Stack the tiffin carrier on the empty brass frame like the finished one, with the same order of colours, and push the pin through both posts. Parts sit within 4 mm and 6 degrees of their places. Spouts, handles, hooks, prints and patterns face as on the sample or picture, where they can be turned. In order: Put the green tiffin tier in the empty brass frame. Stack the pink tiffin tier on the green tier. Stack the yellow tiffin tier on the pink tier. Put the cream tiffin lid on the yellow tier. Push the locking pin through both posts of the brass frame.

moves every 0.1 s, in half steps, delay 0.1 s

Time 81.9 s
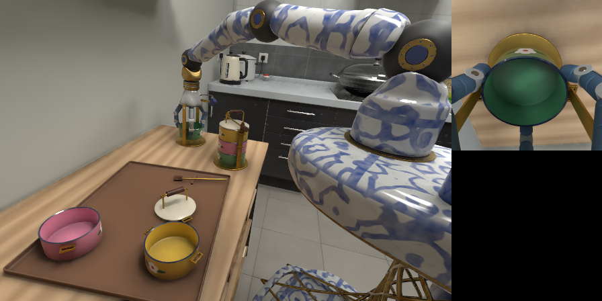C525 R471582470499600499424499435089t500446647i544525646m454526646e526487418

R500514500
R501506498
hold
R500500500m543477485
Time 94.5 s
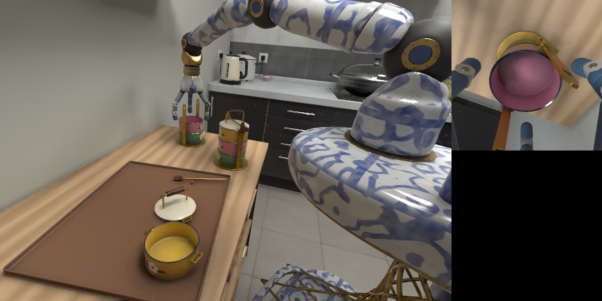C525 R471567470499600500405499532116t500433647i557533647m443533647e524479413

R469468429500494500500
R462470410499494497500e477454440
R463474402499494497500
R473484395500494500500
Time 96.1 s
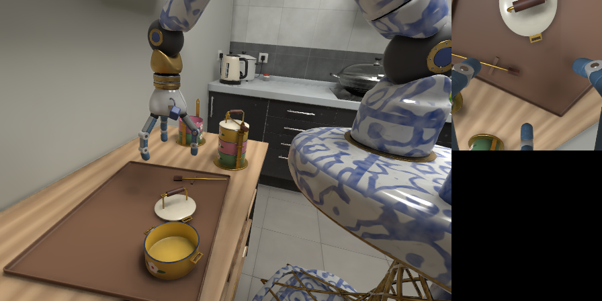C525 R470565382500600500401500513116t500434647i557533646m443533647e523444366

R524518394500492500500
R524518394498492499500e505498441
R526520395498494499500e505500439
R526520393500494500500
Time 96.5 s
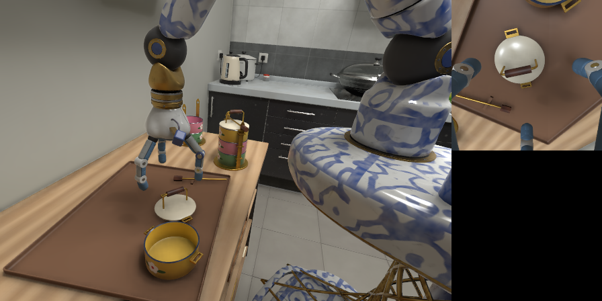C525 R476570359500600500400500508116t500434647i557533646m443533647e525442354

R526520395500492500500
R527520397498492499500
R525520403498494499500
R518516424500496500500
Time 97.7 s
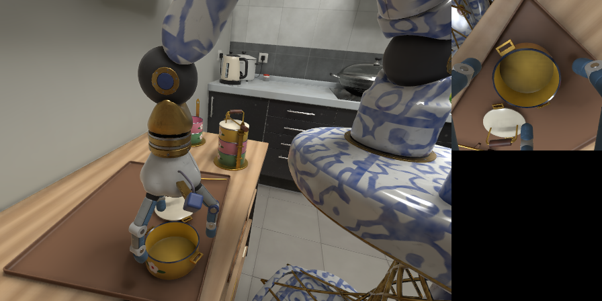C525 R484576327500600500400500501116t500434647i557533646m443533647e527445334

R498536499t500513500i489494500m511494500
R499542502t500508500i489494500m511494500
R501538503t500504500i495497500m509495500
R500522500t500492500i499499500m501499500
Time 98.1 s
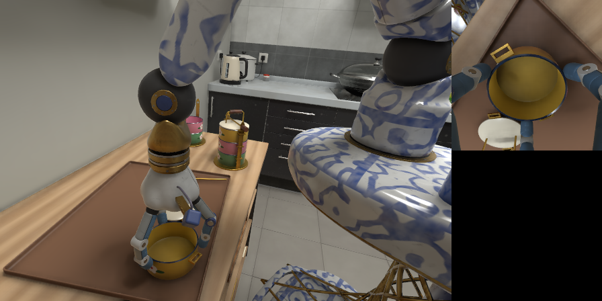C525 R484583327501600500400501501093t500446647i548528646m452528646e524449333

Rt500505500i482490498m517490498
Rt500521498i465480492m534481492
R502500501t500534494i455475484m545475484
Rm544477484
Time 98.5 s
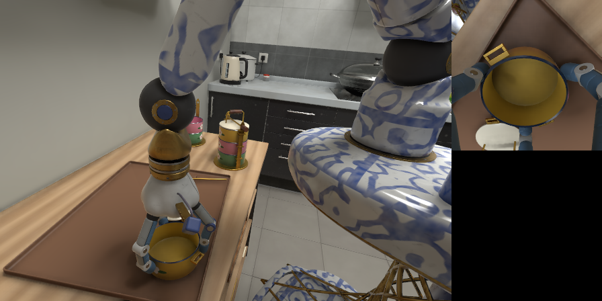C525 R484585327500600500400500501090t500444647i546524646m455524646e522451333

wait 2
R500496500
R499480504502502501500
R499460510502506501500
R499446535500514500500
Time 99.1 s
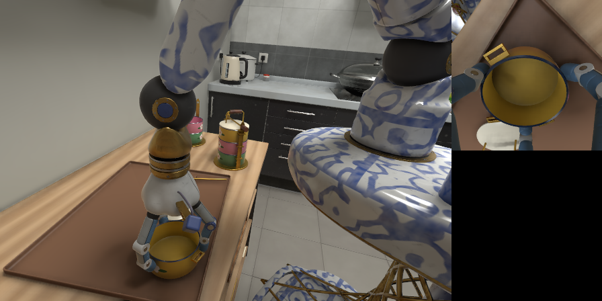C525 R484584328500600501400500501089t500445647i545524646m455524646e523450333

R495438561498522499500
R493438580500526500500
R494444589501526498500
R494448590501528498500
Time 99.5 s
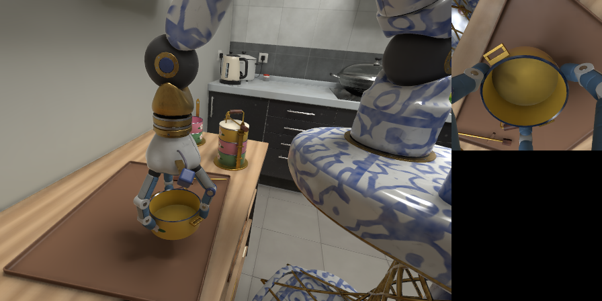C525 R483571339500600500401500516089t500445647i545524646m455524646e529441340

R492452594500528500500
R494456595500526500500
R494458595500526500500
R492458596500528500500
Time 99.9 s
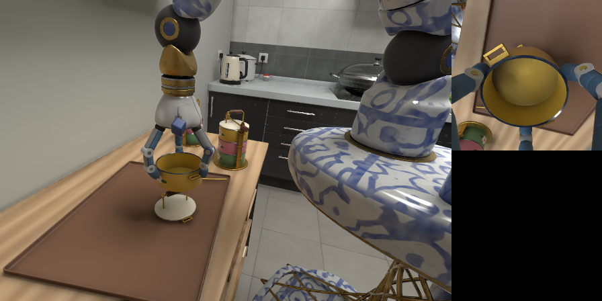C525 R481561359500600499406500535089t500445647i545524646m455524646e532435350

R492458596501528498500
R491460598503526499500
R491462598502526501500e500500527
R493464599500528500500e495504528
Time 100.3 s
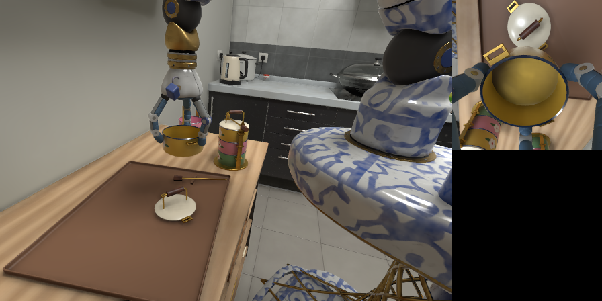C525 R479552380501600499416501554089t500445647i545524646m455524646e534433358

R493466599500528500500
R492470601502526501500
R492472601502526501500
R492476601500528500500
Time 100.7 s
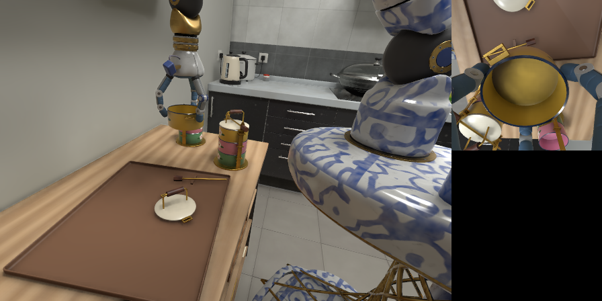C525 R478544402500600499429501570089t500445647i545524646m455524646e533434366

R492478603500528500500
R491482604502526501500
R491486604502526501500
R493492605500526500500
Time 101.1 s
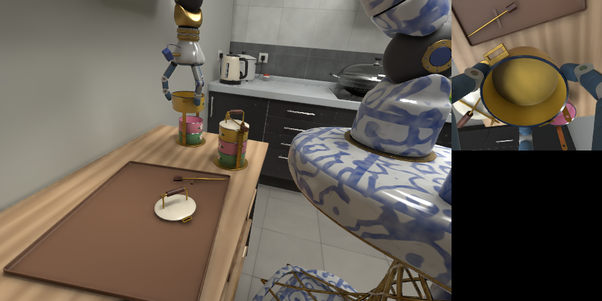C525 R476540424500600499445501583089t500445647i545524646m455524646e529440376

R493498605500526500500
R492502603502526501500
R492506603502528501500
R491514600501526503500
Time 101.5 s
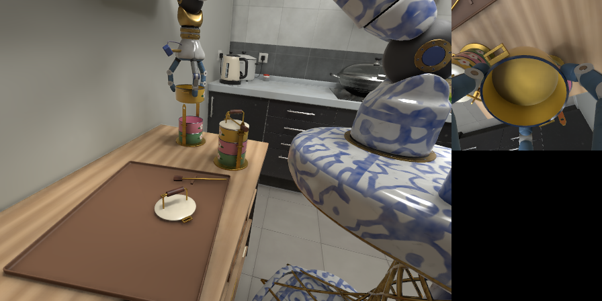C525 R474539447501600499462502593089t500445647i545524646m455524646e524451389

R492518594501524503500
R495516572502518501500
R495514549502512501500
R496506524502506501500
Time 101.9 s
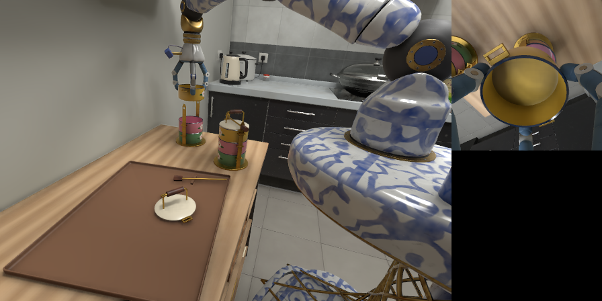C525 R472542467500600498479502598089t500445647i545524646m455524646e523468405

hold
R500498500
hold
Ri456478484m543478484
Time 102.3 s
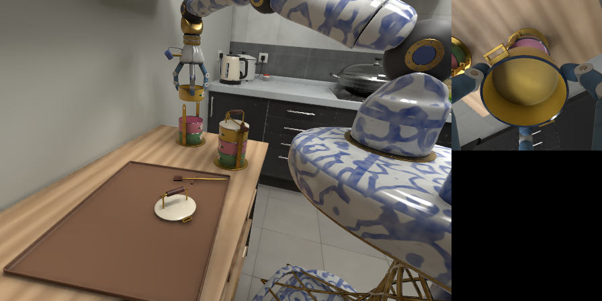C525 R472543470500600499482501598089t500445647i545524646m455524646e523472408

R501502504501504503500
R499506508
R500518506
R499530502500502500500
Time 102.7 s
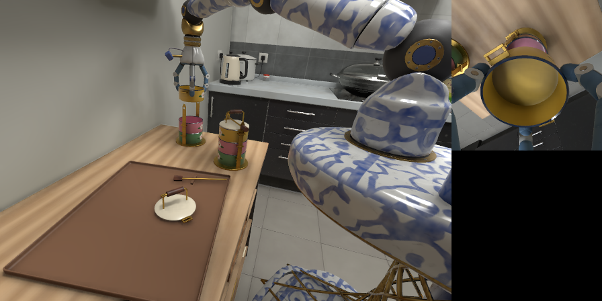C525 R472544471499600500484500599089t500445647i545525646m455524646e523472408

R500536500
R500536500
R500532500
R500526500
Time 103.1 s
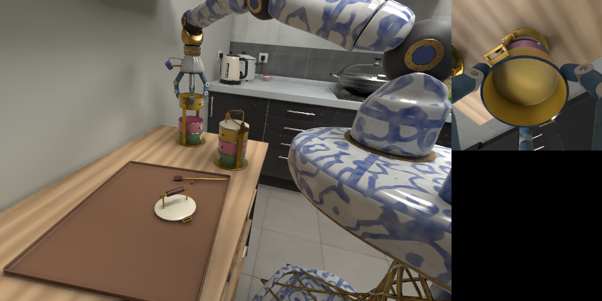C525 R472552471499600500485500599089t500445647i545525646m455524646e522475409

R500526500
R500530500
R500534500
R500534500
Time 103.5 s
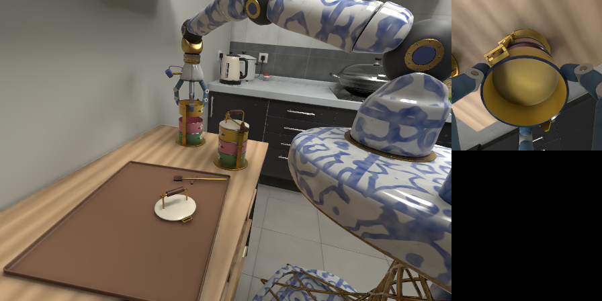C525 R472559471499600500485500599089t500445647i545525646m455524646e522478409

R500526500
R500518500
hold
hold
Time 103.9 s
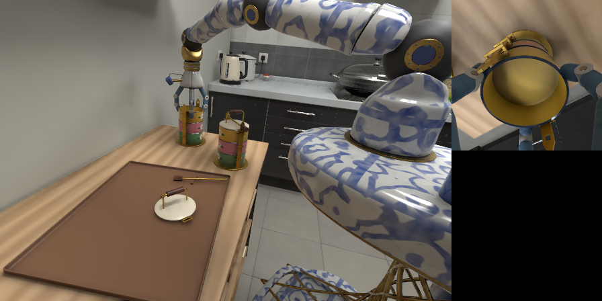C525 R472564471499600500485500599089t500445647i545525646m455524646e521481410

Rt500524498i465482491m534483491
Rt500508500i488494499m512494499
R502498501t500499500i501500500m500500501
Rt500499500i501501500m499501500
R500498500t500498500i501501500m499501500
R500496500t500498500i501501500m499501500
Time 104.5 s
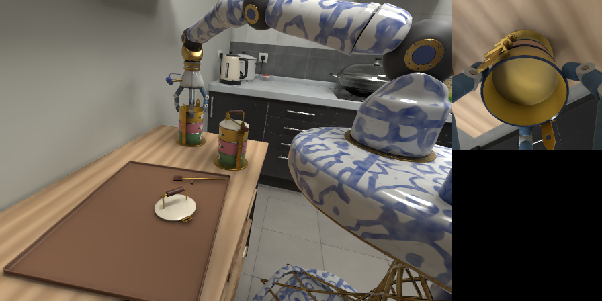C525 R472564471499600500485500599094t500443647i548526646m453526647e521481410

R500484500t500496500i503502500m497502500
R500470500
R500464500t500499500i503502500m497502500
R500468500t500502500i501501500
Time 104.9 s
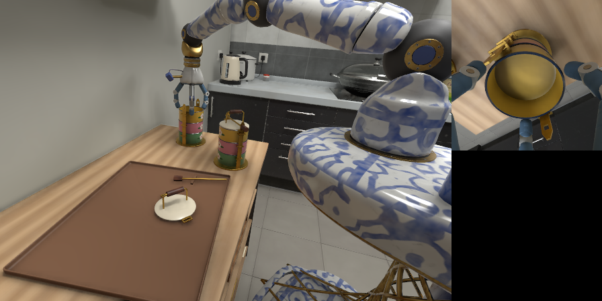C525 R472560471499600500485500599100t500439647i550528646m450527647e521479410

R500480500
Ri500501500m500501500
Rm500501500
hold
R501496498t500503500i497499500m502499500
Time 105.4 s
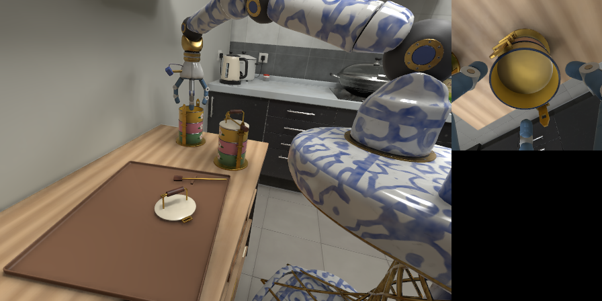C525 R472556471499600500485500599101t500441647i551529646m450529647e522477409

R502480494500498500500t500508500i492496500m507496500
R501464484501494503500t500511500i489494500m510494500e495462475
R503460451501492503500t500509500i489494499m510494500
R504468417502488501500t500506500i490494495m510494495
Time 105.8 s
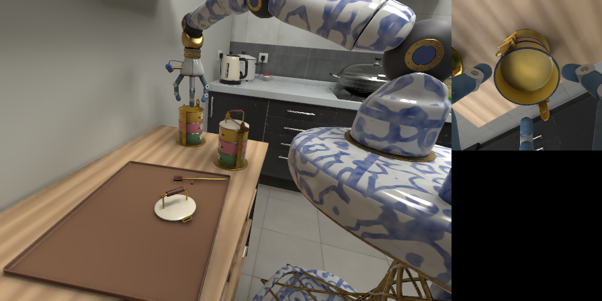C525 R472552470498600500483500598087t500449647i544526646m455526647e522473407

R506486397502486501500t500506498i490494491m511494491
R506502391502486501500t500509493i489493488m511494488
R506512391502486501500t500511488i492495491m509495490
R506518391503486499500t500512488i497498495m503498494
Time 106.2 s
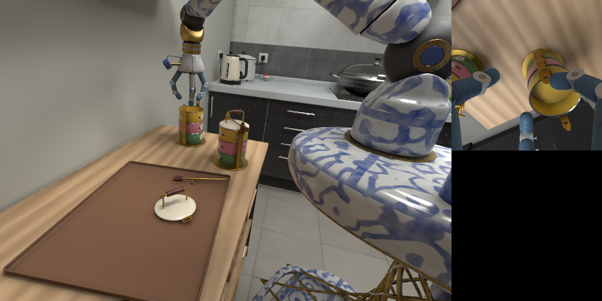C525 R473549449497600502473497596059t500458644i530518638m469518638e522454390

R508522391503488499500t500505494i498499498m502499497
R507526393502488501500t500500499m501500499
R506528392502486501500t500499500
R505532394502486501500t500501498
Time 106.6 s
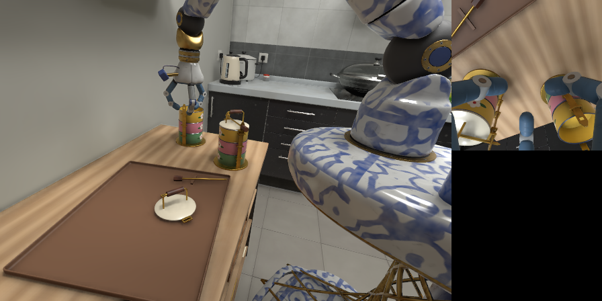C525 R475554426496600504464495593046t500467634i526515633m473515632e524445375

R505534394502486501500t500502499i499499500
R507534395502486501500t500503499i495497498m505497498
R504534396502486501500i500501500m500499500
R504536396503486499500t500502499i497499499m503498499e496504442
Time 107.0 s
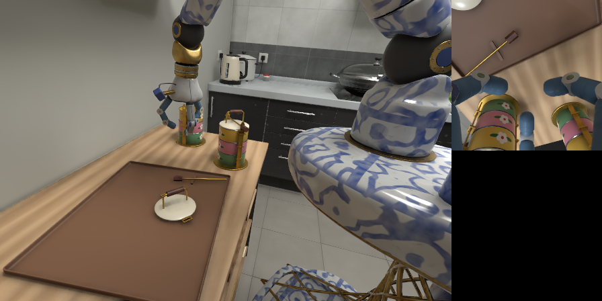C525 R476561403495600506454492589043t500469633i525514632m475515632e525441364

R506538397502486501500i502501501m498501501e495508439
R506540397502486501500e496510442
R505538401504488501500e497512444
R503536406504488501500e496514446
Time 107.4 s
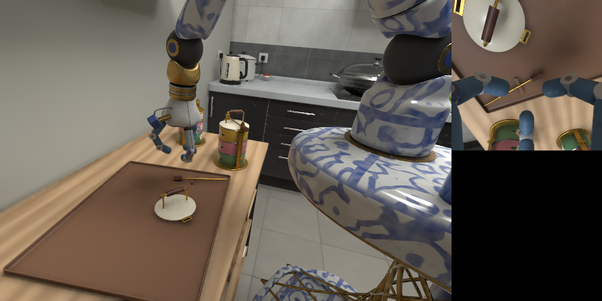C525 R477569380494600508445490583041t500471632i524514632m475514632e524443351

R503528425502490501500e497514457
R504520449500492500500
R502510473
hold
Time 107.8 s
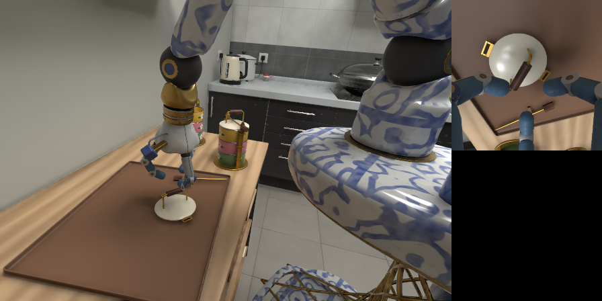C525 R478576364493599510439488578042t500471632i525514633m474515632e524445341

R500500500
hold
R499502502t500504500i498499500m502499500
R499516504t500506500i496498500m504498500
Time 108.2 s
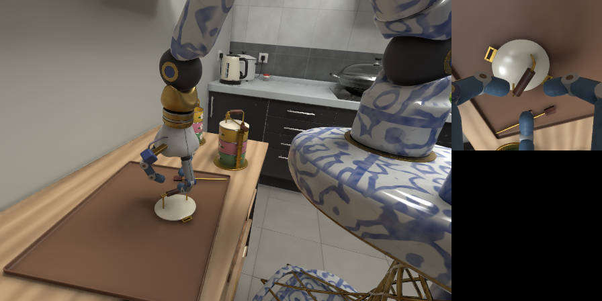C525 R478576363493599509439488578042t500471632i525514633m474515632e524446341

R498530508
R496536507t500504500i496498500m504498500
R497534503i496498500m504498500
R499520502t500502500i496497500m504498500
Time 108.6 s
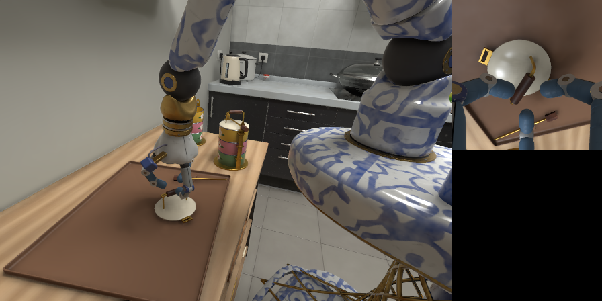C525 R478581364493599509439488578034t500476632i522513633m478513632e520449342

R499506502t500503500i496497500m504498500
Ri496497500m504498500
R500500500t500503500i496498500m504498500
Rt500498500i495498500m504498500
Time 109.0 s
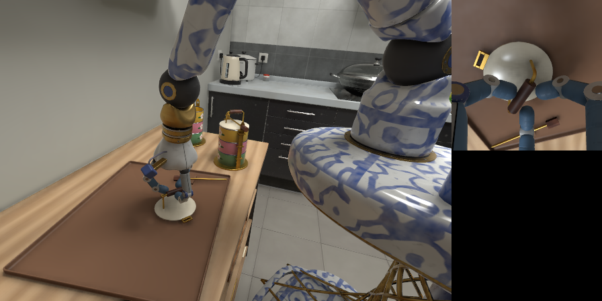C525 R477584365493599509439488578024t500479632i517509633m483510632e519451343

Ri495498500m504497500
Ri495497500m504497500
Ri496497500m504497500
Ri495497500m504498500
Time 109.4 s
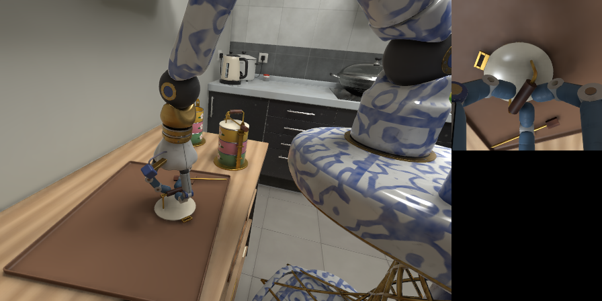C525 R477584365493599509439488578018t500478632i512507633m487507632e519451343

Ri495497499m504498500
Ri495497499m504498500
Ri500500499m504497500
Rm504497500
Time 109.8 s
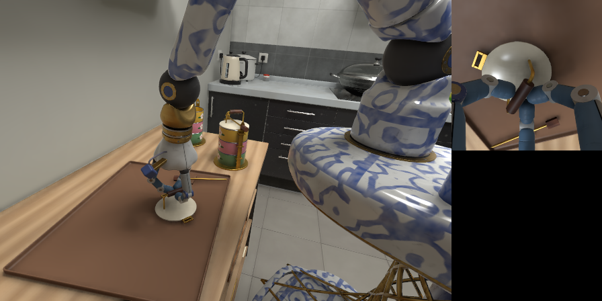C525 R477584365493599509439488578011t500477633i507504633m492505633e519451343

R500498500t500503500i498499499m501499499
R499486502500502500500t500506498i494496496m504498496
R499472508500504500500t500508496i490494494m507496493
R499460529500510500500t500508496i490494493m508495493
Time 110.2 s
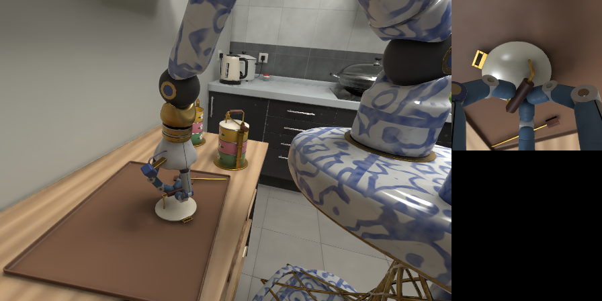C525 R477583365493599509439488578009t500478633i507504632m493504633e519451343

R500454552501516498500t500509496m509495493
R497446573500522500500
R497442585498524499500
R497440592498526499500
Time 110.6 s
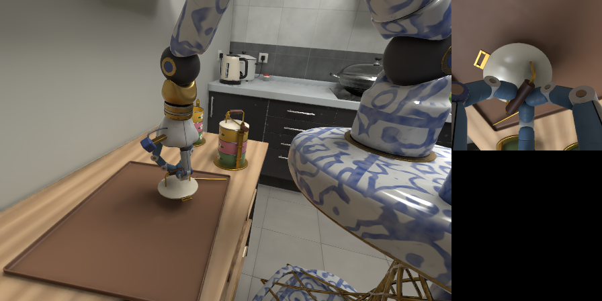C525 R477574375494599510448488585007t500480633i505504632m493504632e523445346

R495440593501526498500
R496442591501526498500
R497442592500526500500
R497444594500528500500
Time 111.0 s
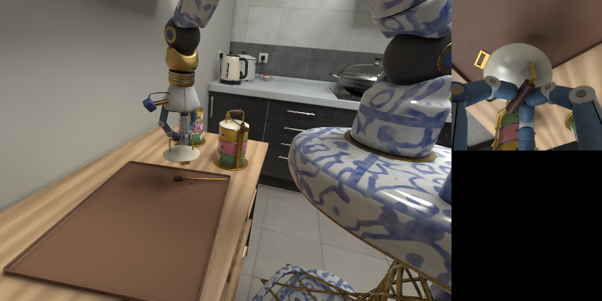C525 R476561394497599510466490593007t500480633i505504632m493504632e525441354

R495444593500528500500
R495448593500526500500
R498452596501526498500
R497456600501526498500e483522539
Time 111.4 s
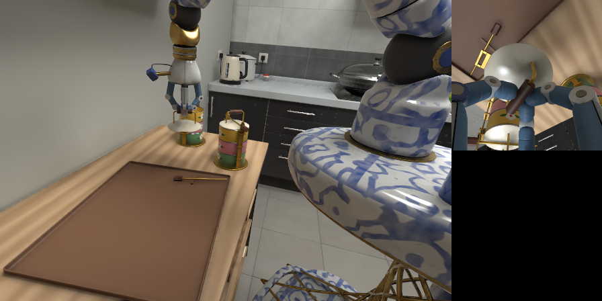C525 R475550412498600509483490598007t500480633i505504632m493504632e525441363

R494460601502526501500
R496468602502526501500
R496476604502526501500
R494486608502526501500
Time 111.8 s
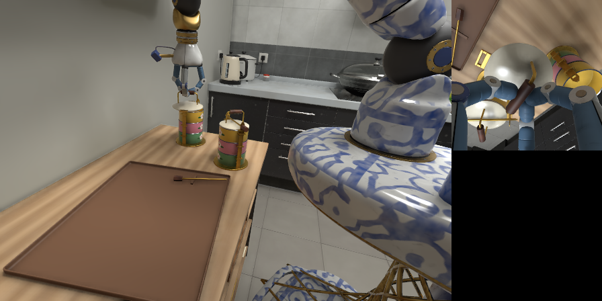C525 R474540437501600510505490599007t500480633i505504632m493504632e522447373

R496494608502526501500
R496506604502526501500i492493494
R496516597502524501500
R497518575502518501500
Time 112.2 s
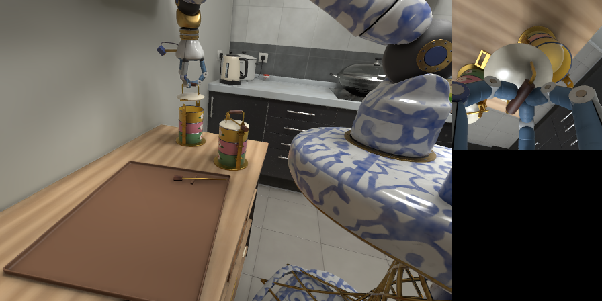C525 R473539457503599510523490597007t500480633i505504632m493504632e518460390

R497516549501512503500
R496508524
R499502508502502501500
R500498500502500501500
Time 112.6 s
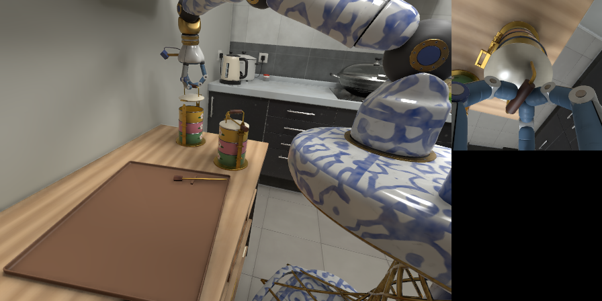C525 R472542472504599510534490593007t500480633i505504632m493504632e519471402

hold
R500500500
R501502504499496504500
R500504506496492507500
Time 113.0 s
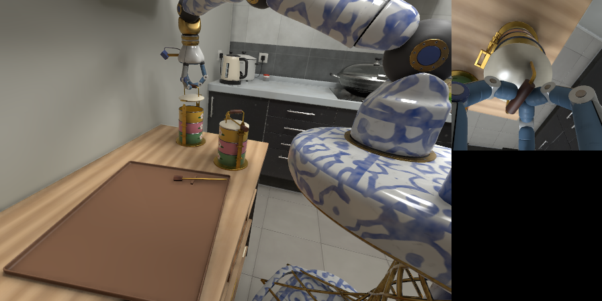C525 R472543472504599510534489593007t500480633i505504632m493504632e519470401

R501510504496494507500
R502518501
R501522498
R500522500
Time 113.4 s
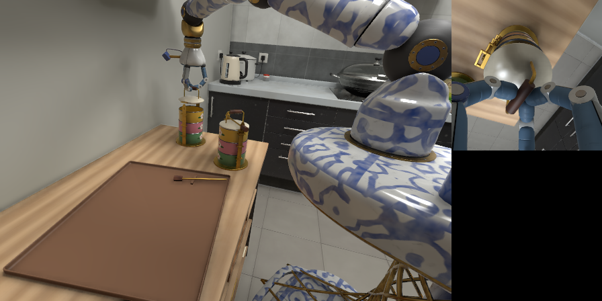C525 R472545473500600508531492595007t500480633i505504632m493504632e520470403

R500524500
R500526500
R500522500
R502516501t500508495i493492494
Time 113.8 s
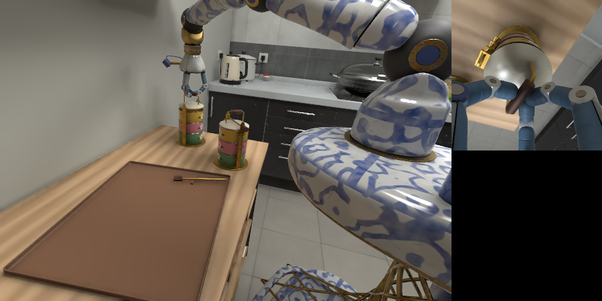C525 R472551473500600508531492595007t500480633i505504632m493504632e519472403

hold
R500500500
hold
hold
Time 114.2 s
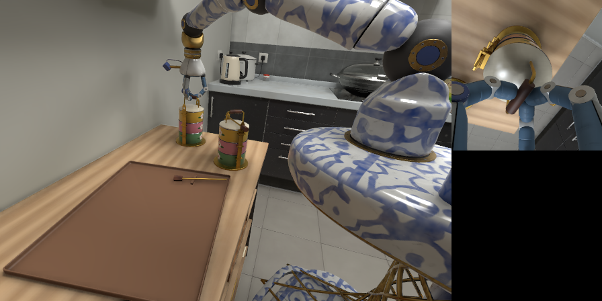C525 R473553473500600508532492595006t500480633i505504632m493504632e519473403

Rt500506496i495494496m507496495
Rt500502499i498498499m502499499
R500496500t500499500i501500500m499500500
Rt500499500i501501500m499501500
Rt500499499i502501499m498501499
R501494498t500498499i502501499m498501499
